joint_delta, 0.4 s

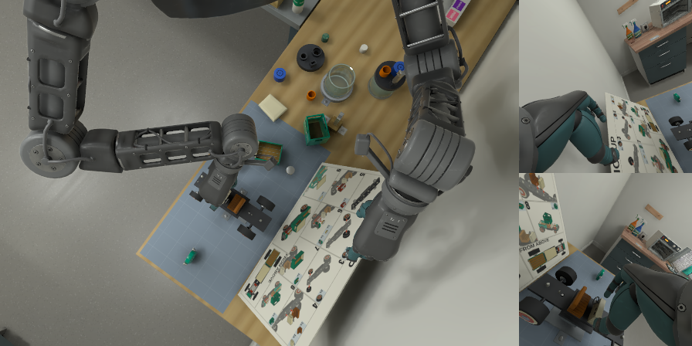R joints 40 38 -83 121 15 -114 126, 372 -154 144, 0 -1 -100, 63 -78 1, 28, tips 15 17 124, 15 75 125, 7 45 63, -10 43 56. L joints 44 17 -30 111 39 -99 12, 537 67 406, 0 0 -100, -82 57 0, 35, tips 15 -12 124, 15 -81 125, 7 -44 74, -10 -40 66. Torso joints 581. Base. Camera 492 -100 1040, -16 5 -99, 28 96 1

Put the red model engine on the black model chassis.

R688470333523695487686506t500496500i500506500m499499510r500498509 L499500500500500501500501t500500500i500500500m500500499r500500500 B500500500
